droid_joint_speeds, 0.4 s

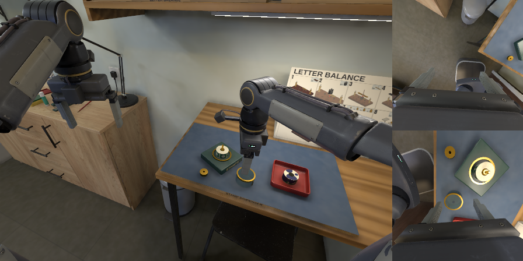R joints -6 18 19 83 -24 88 -52, 446 -160 93, 0 0 -100, 98 -19 0, 76. L joints -14 20 2 50 -22 115 7, 453 248 236, 0 0 -100, 0 -100 0, 110. Torso joints 314. Base. Camera 59 -2 498, 80 -2 -60, -3 -100 0

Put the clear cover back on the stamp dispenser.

[0.06, -0.10, -0.02, 0.18, 0.02, -0.11, -0.03, 0.31, 0.00, 0.00, 0.00, 0.00, 0.00, 0.00, 0.00, 0.00, 0.000, 0.000, 0.000, 0.000]
